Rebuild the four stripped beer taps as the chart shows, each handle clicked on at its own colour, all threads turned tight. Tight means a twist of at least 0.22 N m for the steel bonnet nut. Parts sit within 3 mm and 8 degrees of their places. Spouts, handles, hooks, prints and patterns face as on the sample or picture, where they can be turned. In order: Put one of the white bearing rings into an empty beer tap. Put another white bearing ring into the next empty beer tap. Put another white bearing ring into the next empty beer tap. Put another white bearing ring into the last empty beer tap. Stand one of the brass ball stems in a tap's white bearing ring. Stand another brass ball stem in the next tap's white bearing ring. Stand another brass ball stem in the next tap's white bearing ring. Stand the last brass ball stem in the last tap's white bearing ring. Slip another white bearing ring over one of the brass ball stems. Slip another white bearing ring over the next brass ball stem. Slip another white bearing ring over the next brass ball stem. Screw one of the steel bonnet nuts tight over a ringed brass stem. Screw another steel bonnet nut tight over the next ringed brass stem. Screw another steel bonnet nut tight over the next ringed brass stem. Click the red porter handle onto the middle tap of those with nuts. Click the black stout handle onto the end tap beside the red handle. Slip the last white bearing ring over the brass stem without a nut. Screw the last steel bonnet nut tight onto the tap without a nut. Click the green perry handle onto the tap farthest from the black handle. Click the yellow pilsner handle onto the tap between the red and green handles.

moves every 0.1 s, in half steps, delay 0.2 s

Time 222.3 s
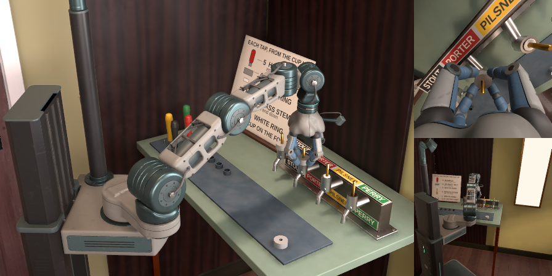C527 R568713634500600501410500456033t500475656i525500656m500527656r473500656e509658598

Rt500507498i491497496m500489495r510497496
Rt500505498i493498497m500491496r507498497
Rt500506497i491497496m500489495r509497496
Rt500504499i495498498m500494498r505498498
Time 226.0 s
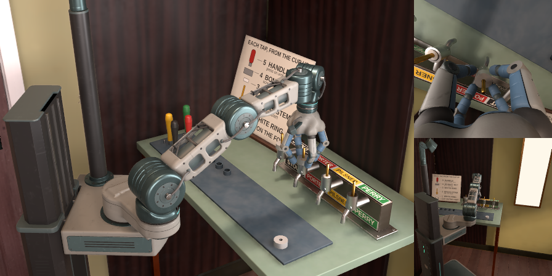C527 R568713634500600500468501595045t500468658i532500657m500532657r468500657e514658590

R498500501500392500500
R500500500500394500500
R502500499500394500500
R500500500498392501500
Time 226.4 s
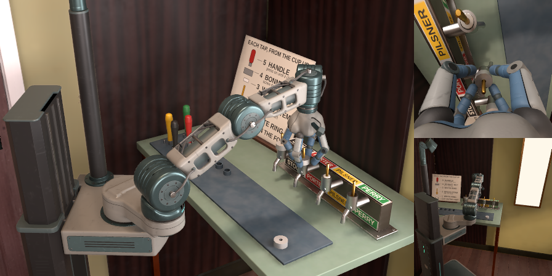C527 R568713634500600500405500531045t500468658i532500657m500532657r468500657e520657590

R499500498498392501500e513496507
R500500500500394500500e503498500
R499500498500404500500e499500498
R499500498500442500500
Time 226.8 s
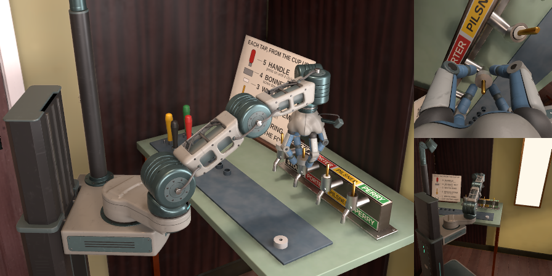C527 R568713634500600500412500452045t500468658i532500657m500532657r468500657e523657591

R500500500500480500500
hold
R500500500
Rt500506500i496500500m500495500r505500500
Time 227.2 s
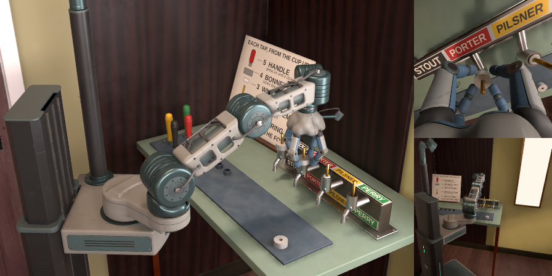C527 R568713634500600500435500424045t500468658i532500657m500532657r468500657e523657591

hold
R500500500t500506500i496500500m500495500
Rt500504500i496500500m500495500r499500500
Rt500501500i496500501m500500499r499500500
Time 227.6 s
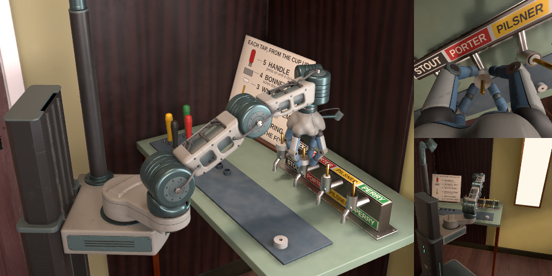C527 R568713634500600500434500424037t500473658i529500657m500529658r471500658e523657591

Rt500503498i498500499m500496498r504500498
Rt500507497i493500497m500490496r511500497
Rt500508497i492500496m500489496r511500496
Rt500508497i491500496m500488496r511500496
Rt500508497i490500496m500487495r511500496
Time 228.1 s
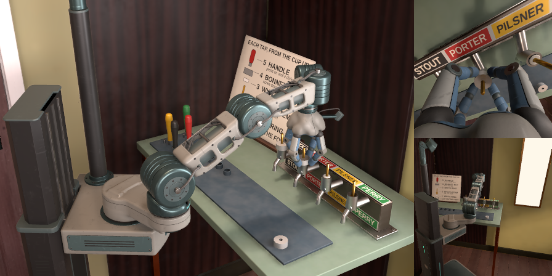C527 R568714634500600500434500425034t500475657i526500657m500527657r473500657e523657591

R500498500500510500500
R500498500500550500500
R500498500500588500500i491500496
R500498500500606500500t500508496i490500495r512500495
R500498500500608500500t500509496i488500495m500485494r514500494
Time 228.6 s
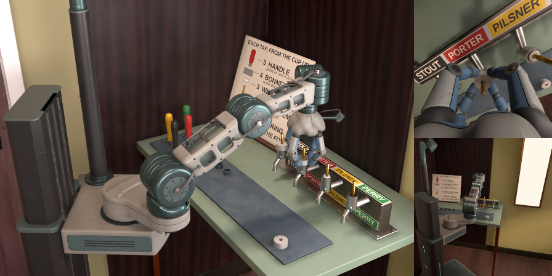C527 R568714634500600500423500436033t500475657i525500657m500527657r473500657e522657591

R498498501502608499500t500510496i487500494m500483493r515500494
R498498501500608497500i486500493m500482492r516500493
R500498503499608498500t500511495
R501496502500608500500
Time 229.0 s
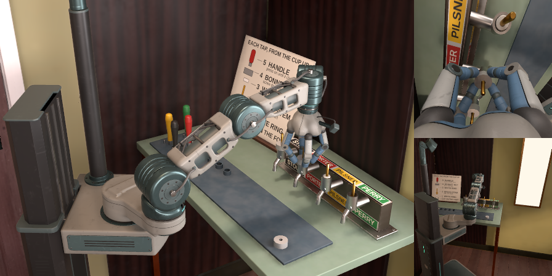C527 R568714634499600500401499511033t500476657i525500657m500527657r474500657e518657589

R501496502500608500500
R501496502499608498500
R503496503499606498500
R503496503502606499500
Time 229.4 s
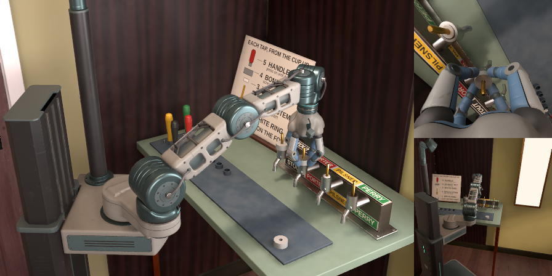C527 R567714634499600500449500586032t500476657i525500656m500527657r474500657e513657590

R503496503502608499500
R503496503499608498500
R503496503499608498500
R504496502499608498500
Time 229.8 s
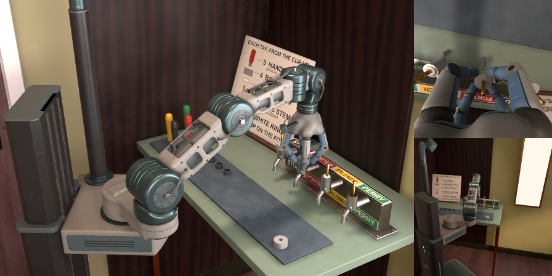C527 R567714634499600500517500599032t500476657i526500656m500527657r474500657e510655591

R504496502502608499500
R504496502502608499500t500511496m501483493e515510483
R503496500499608498500m501484493
R503496500500618500500m501484493e510498487
